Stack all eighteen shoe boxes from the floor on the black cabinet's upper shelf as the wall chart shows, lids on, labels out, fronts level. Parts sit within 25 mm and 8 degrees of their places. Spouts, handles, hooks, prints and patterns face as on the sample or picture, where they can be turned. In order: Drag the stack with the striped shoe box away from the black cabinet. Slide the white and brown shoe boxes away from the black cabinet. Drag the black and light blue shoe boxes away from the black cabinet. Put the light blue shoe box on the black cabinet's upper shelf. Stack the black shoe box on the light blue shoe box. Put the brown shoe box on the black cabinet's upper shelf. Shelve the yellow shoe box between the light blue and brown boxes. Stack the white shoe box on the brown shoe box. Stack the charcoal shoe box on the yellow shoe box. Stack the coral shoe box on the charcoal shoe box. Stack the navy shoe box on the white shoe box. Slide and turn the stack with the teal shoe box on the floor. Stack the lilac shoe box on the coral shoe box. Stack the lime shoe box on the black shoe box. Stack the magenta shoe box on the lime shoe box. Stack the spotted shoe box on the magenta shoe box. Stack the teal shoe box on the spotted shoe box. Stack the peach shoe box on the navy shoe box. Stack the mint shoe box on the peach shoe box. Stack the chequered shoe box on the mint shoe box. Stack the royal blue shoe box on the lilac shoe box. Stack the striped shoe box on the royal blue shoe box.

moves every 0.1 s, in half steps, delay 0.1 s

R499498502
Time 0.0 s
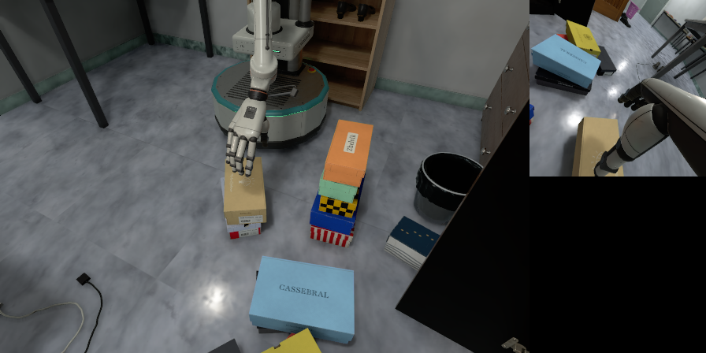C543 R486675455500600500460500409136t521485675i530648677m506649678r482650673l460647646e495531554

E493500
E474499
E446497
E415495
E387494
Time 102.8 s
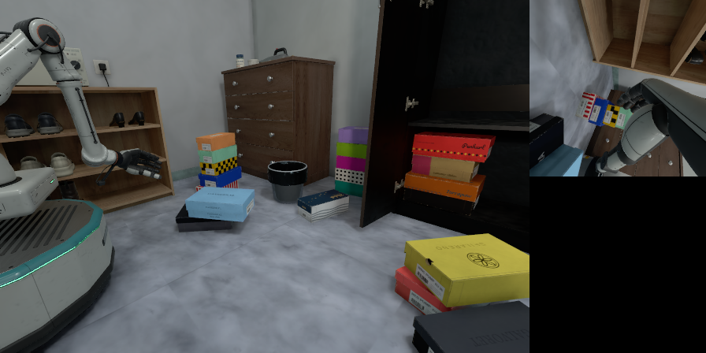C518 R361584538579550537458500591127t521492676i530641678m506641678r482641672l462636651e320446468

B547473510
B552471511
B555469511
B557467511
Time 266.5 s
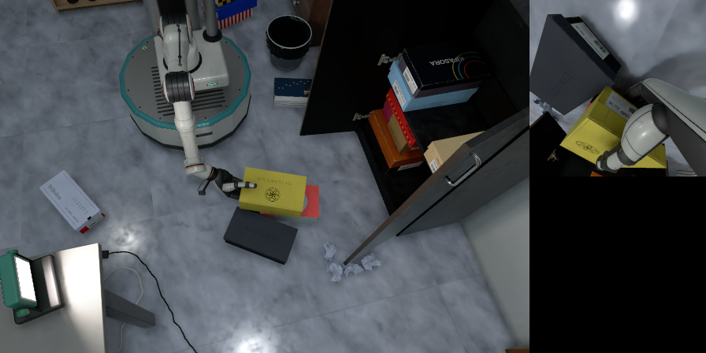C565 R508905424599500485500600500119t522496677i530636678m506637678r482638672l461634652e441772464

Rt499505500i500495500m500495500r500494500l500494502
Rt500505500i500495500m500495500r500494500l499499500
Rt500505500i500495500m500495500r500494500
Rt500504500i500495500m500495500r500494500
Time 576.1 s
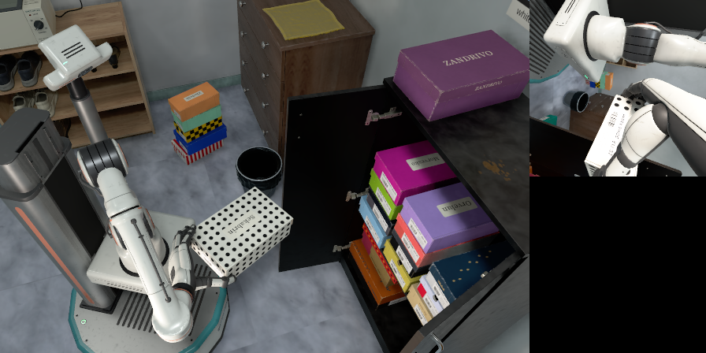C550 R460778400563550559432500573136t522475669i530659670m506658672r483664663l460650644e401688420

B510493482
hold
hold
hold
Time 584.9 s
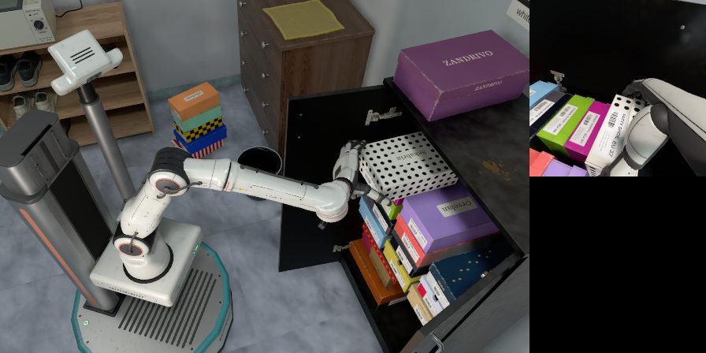C550 R585752459586544527470500595136t523460662i530671660m506670663r483672656l461659637e441698421

R495498497t498501501i500499501m500501500r500500501
R490498495
R481496493
R471496491
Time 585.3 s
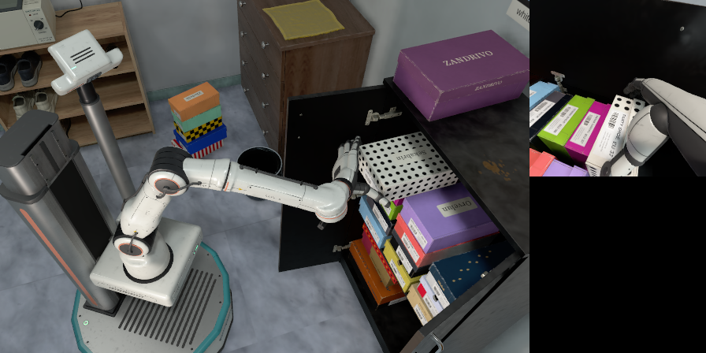C550 R584752458586544527470500595136t521458658i530674658m506675659r483676653l459671626e441698421

R462496488
R458498486499500501500i500501500r500499501l501498502
R460498488498498504500t500506505i500495505m500494506r500494506l502493507
R467496490497496505500t500512508i500489510m500488510r500488510l501489511
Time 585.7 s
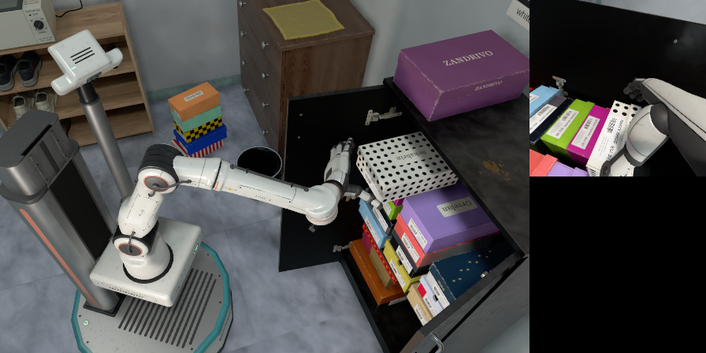C550 R577752456586544527470500596136t521458658i530675658m506675659r483676654l459671627e434695421

R476496492497494508500t500511507i500487510m500488510r500487510l501488510
R486496494497494508500t500507504i500487509m500487509r500487509l500488509
R490498495497494508500t500503502i500488508m500488508r499488508l500490508
R490496495498494510500t500501501i500489507m500488507r499488507l500490507
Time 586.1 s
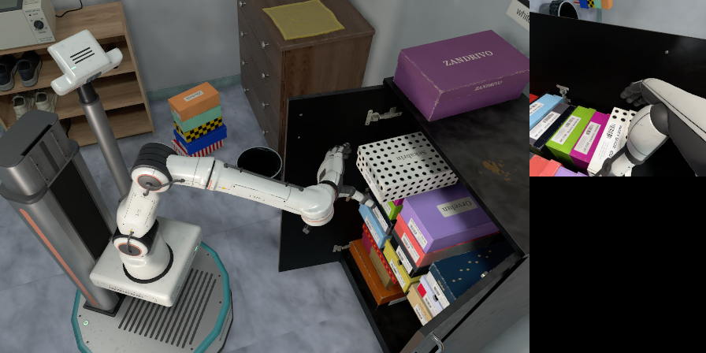C550 R572751454583549529467501594136t521470667i530661669m506661671r483661666l460656639e432694420

R492496494497494511500t500503502i500488506m500488504r500488504l500490506
R492496494495494510500t500507504i500487504m500488502r500488502l501491505
R490496495497494508500t500510506i500489502m500489501r500489500
R490496495497494508500t500512506m499494500r500495500
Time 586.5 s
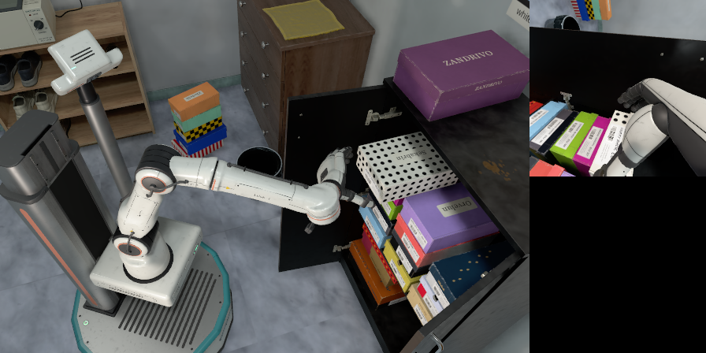C550 R570751454577555531463501593136t521475670i530645678m506645678r482645673l460643648e435695420

R492496494497494508500t500512505i500496500m499496500r500496500l500499501
R495496494498496507500t500512503
R497498497497496505500t500509501m500498500
R503498500498498504500t500504500l500498501
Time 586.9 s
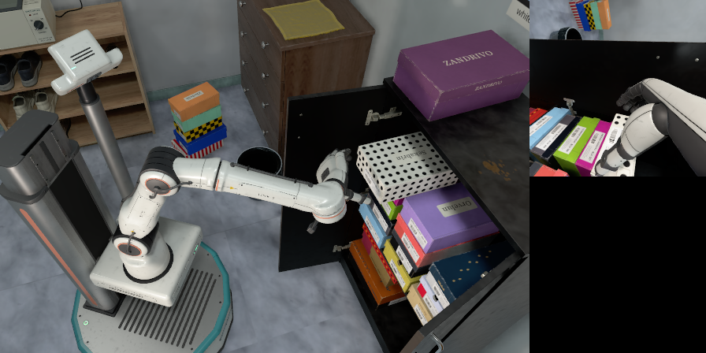C550 R568751453573560533459500591126t521489677i530637678m505638678r482638673l461640650e437696419

R504496502
R505496503t500501499
R508496503t500505501i500497500m500498500
R511496503t500502500i500499500m501500500
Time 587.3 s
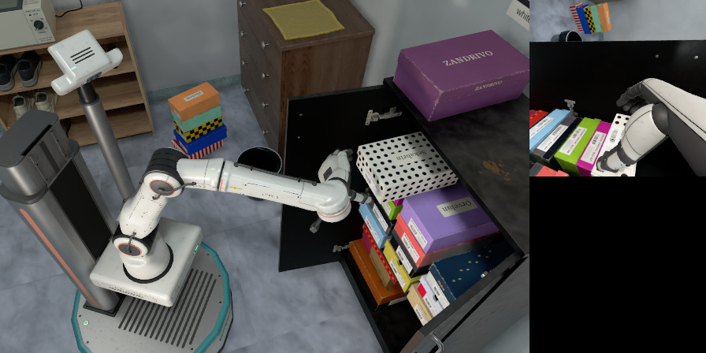C550 R569751453571562533458500591121t521494677i530637678m505637678r482637673l461638651e439697419

R512498505i500501500m500501500
R514498506m500501500
R518496508
R519498510
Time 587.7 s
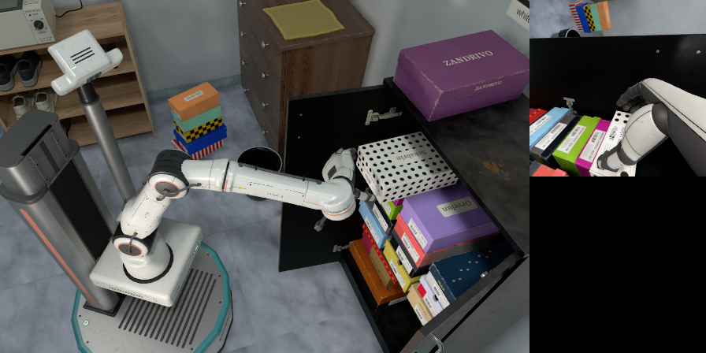C550 R573751454571562533458500591119t521496677i530637678m506637678r482637673l461638651e442699419

R525498513
R529498517
R534498520
R538496525
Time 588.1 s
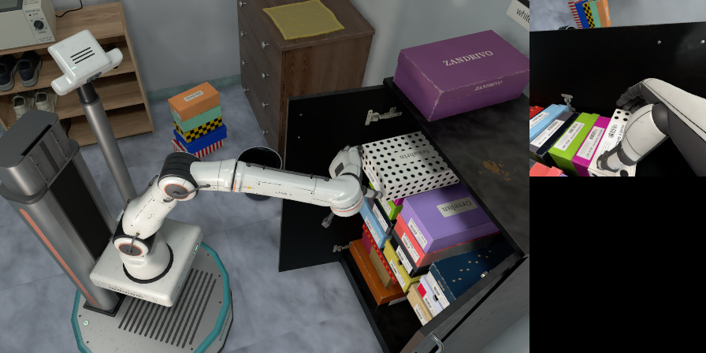C550 R578751457571562533458500591119t521496677i530637678m506637678r482637673l461638651e447702419

R541496528
R541498531
R537498526
R533496525
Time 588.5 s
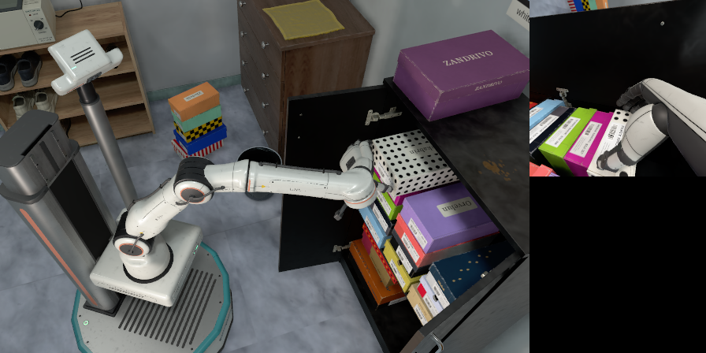C550 R587751463571563533458500591119t521496677i530637678m506637678r482637673l461638651e456708421

R526496517
R519498512
R514498509
R508496506
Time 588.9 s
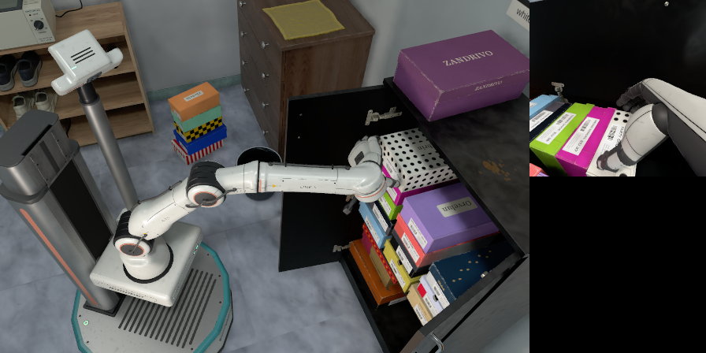C550 R594751468571563533458500591119t521496677i530637678m506637678r482637673l461638651e462713422

R503496503
hold
hold
R496498498
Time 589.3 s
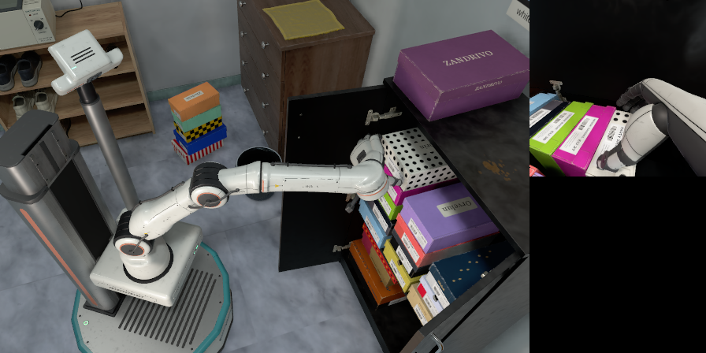C550 R595751469571562533458500591119t521496677i530637678m506637678r482637673l461638651e464715423

R490498495
R482496492
R471496491
R464496489
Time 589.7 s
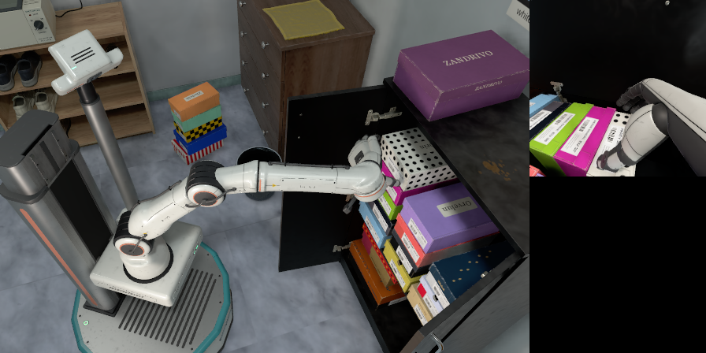C550 R593751468571562533458500591119t521496677i530637678m506637678r482637673l461638651e462713422

R458496486
R458498486
R464500489
R472500493
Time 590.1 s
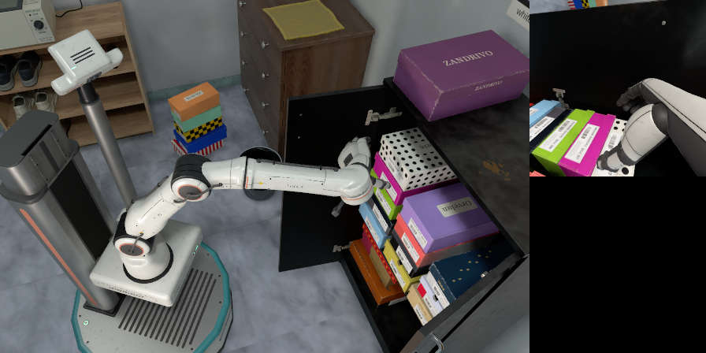C550 R584751466572562533458500591119t521496677i530637678m506637678r482637673l461638651e453706422

R485498495
hold
hold
hold
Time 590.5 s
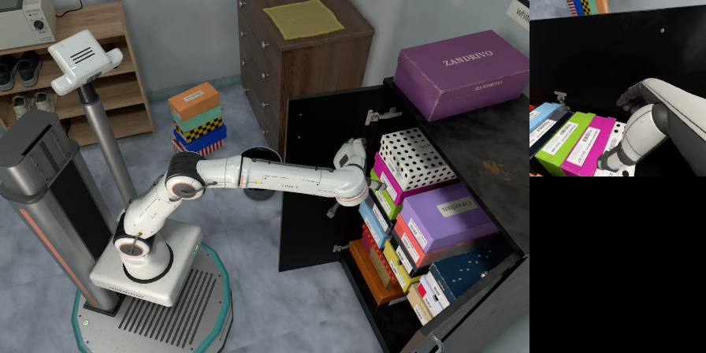C550 R582751465571562533458500591119t521496677i530637678m506637678r482637673l461638651e450703422

R489508488t500497500i500503500m500503500r500503500l500503499
R482520476t500491500i500504501m500509500r500509500l500507497
R472532463500502497500t500487498i500513498m500514499r500512499l499511494
R462546454502504496500t500485494i500516494m500516495r500516496l499514491
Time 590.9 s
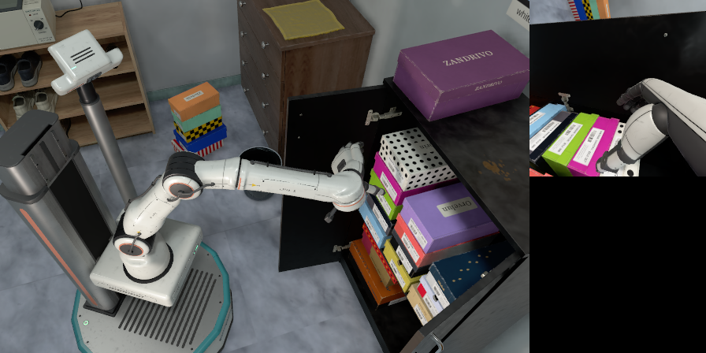C550 R580754461571562533458500591132t521489676i530642679m506643678r482644673l461642648e449702421

R451554445503504497500t500482491i500517491m500516492r500517492l500514491
R444562440501504499500t500483490i500517489m500517489r501511493l501512491
R441566440500504497500t500483490i500517486m500515488r501511491l500512490
R441568443499504499500t500488492i500513490m500512490r500514489l499510491
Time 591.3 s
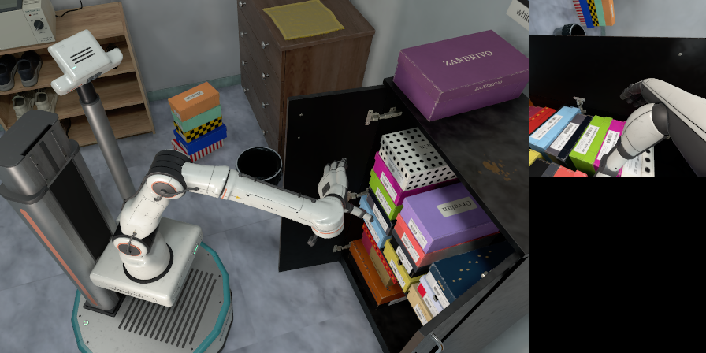C550 R569767449574559531461500592136t521467666i530663668m505665667r483662665l461660637e440698418

R439568447500506500500i500508493m500507494l498509491
R438568451501506499500t500497496
R433572452500504497500r500502498
R435570454499504499500m500501500
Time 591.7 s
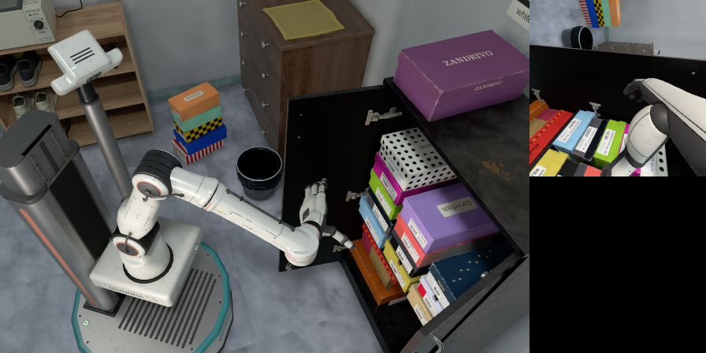C550 R556782438577557529465500594136t521457659i530674659m505674659r482675655l459670626e434695415

R433572458500506500500
R431572462501506499500
R431574465500506497500
R431574468499506499500
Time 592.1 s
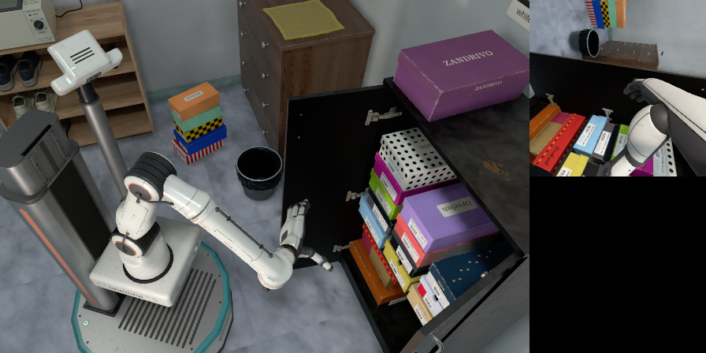C550 R541798429580554527469499595136t521457658i530674659m505675659r482676654l458671626e430694413

R429574472500506500500
R428576476500506500500
R429576480500504497500
R430576485500504497500
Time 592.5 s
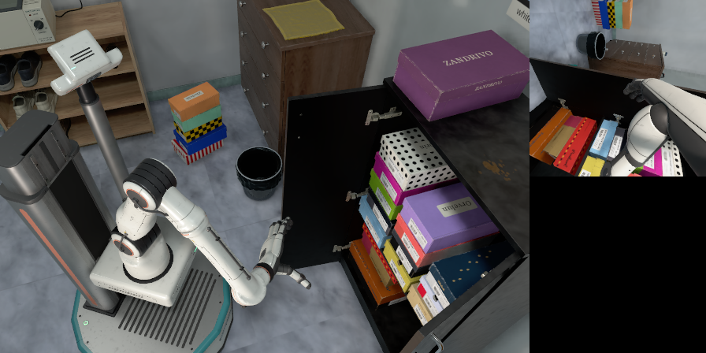C550 R526815423582552523473500596136t521457658i530674659m505675659r482676654l458671626e430695408

R433572488499506499500
R442562492500506500500
R453550496500504500500
R468534497
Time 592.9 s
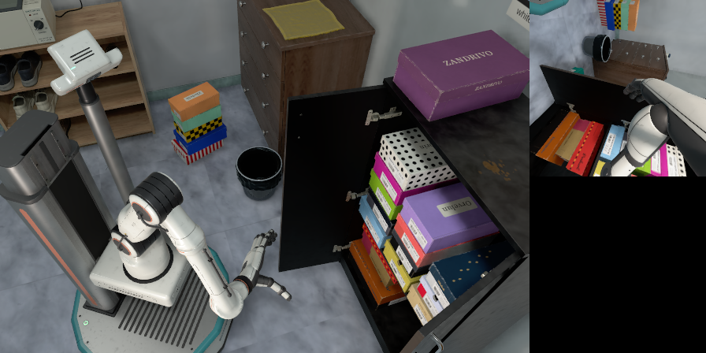C550 R513830420584550521476500597136t521457658i530674659m505675659r482676654l459671626e435699400

R483516499499502501500
hold
hold
hold
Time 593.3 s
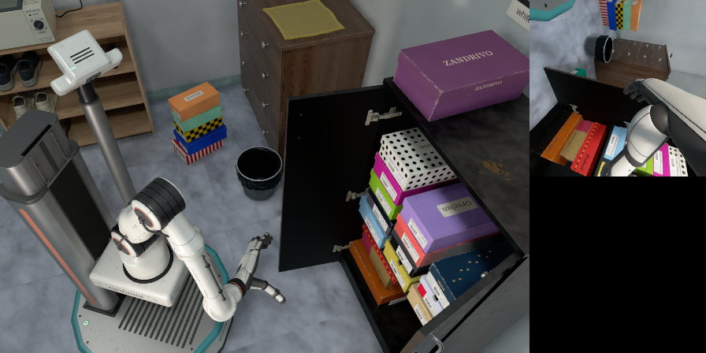C550 R510833420585550520477500597136t521457658i530674659m505675659r482676654l458671626e436700398

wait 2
R500500500
R501500501
hold
R500500500
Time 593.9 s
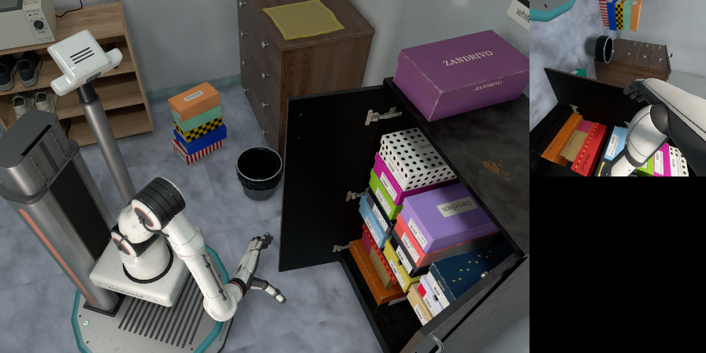C550 R510833420584550520477500597136t521457658i530674659m505675659r482676654l458671626e436700398

hold
hold
B498503504
B491512515
B481524530
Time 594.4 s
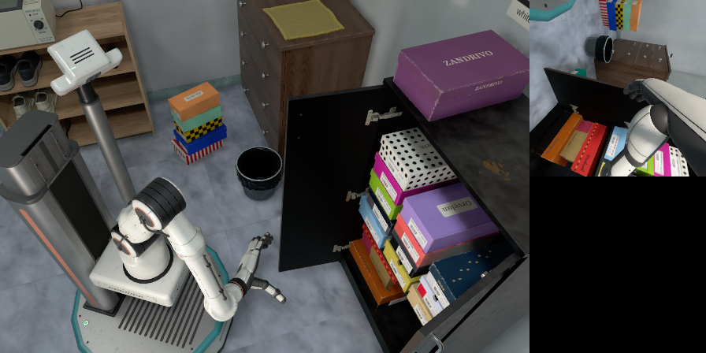C550 R510833421584550520477500597136t521457658i530674659m505675659r482676654l458671626e436700398

B472535544
B467541553
B465543556
B466541554
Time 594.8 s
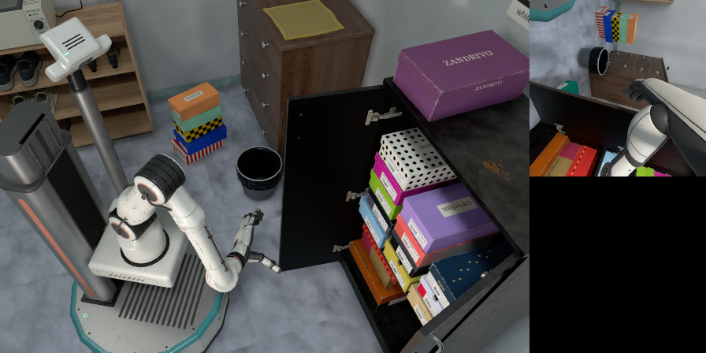C550 R503833452581550531465500594136t521457658i530674659m505675659r482676654l458671626e433700421

B470536548
B477528538
B487517523
hold
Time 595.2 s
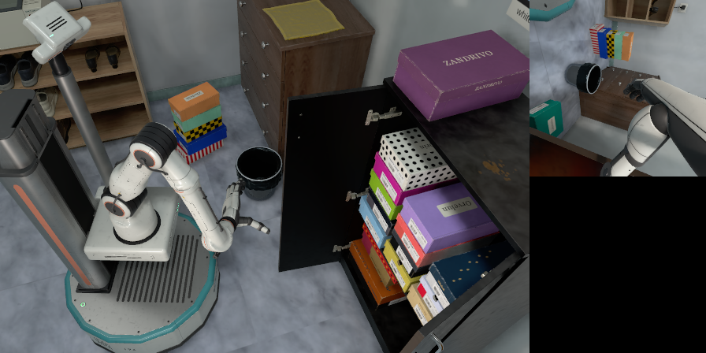C550 R490833488576550541452501588136t521457658i530674659m505675659r482676654l458671626e425700447

hold
hold
hold
hold
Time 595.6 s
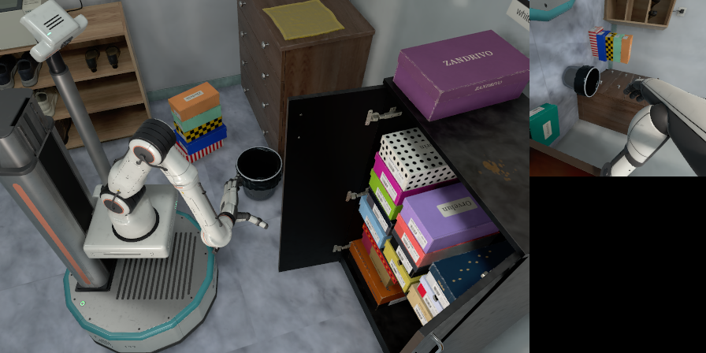C550 R489833491575550542451500587136t521457658i530674659m505675659r482676654l458671626e425700449

R500500500
R500508500e500508500
R500520500e498520501
R498532501e498534501
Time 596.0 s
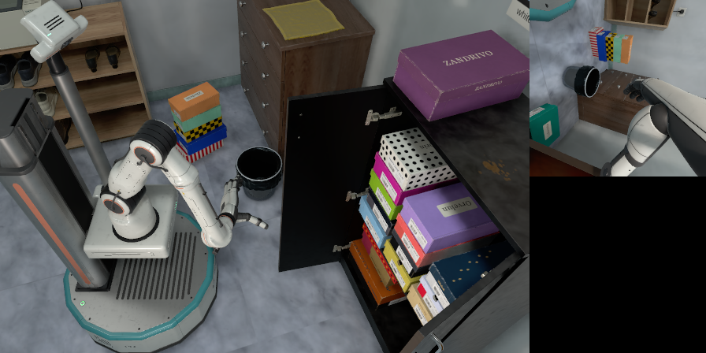C550 R489835491575550543451500587136t521457658i530674659m505675659r482676654l458671626e425701449

R497540499e500540500
R499550498e507548497
R500552500e509550496
R500544500e502544499
